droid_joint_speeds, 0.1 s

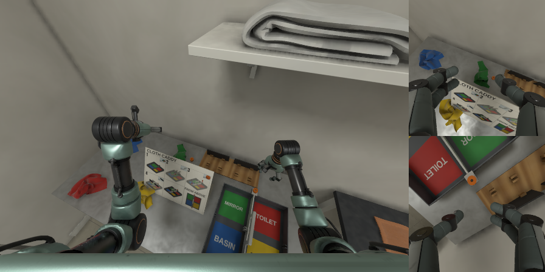R joints 9 18 96 19 -105 -33, 461 -336 1013, 0 0 -100, 82 58 0, 43, tips 0 -31 145, 12 30 146, -12 30 147. L joints 16 0 132 0 -104 90, 545 238 1271, 69 0 -72, 0 -100 0, 59, tips 0 39 146, 12 -38 147, -12 -38 147. Torso joints 941. Base. Head 0 49. Camera 132 -1 1700, 66 0 -75, 0 -100 0

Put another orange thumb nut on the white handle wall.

[0.12, 0.03, -0.20, 0.02, 0.05, -1.98, 0.66, 0.000, 0.000, 0.000, 0.000, 0.000, 0.000, 0.000, 0.000, 0.000, 0.00, 0.00, 0.00, 0.00, 0.00, 0.00, 0.52, 0.000, 0.000, 0.000, 0.000, 0.000, 0.000, 0.000, 0.000, 0.000, 0.000, 0.000, 0.000, 0.00, 0.00, 0.00]
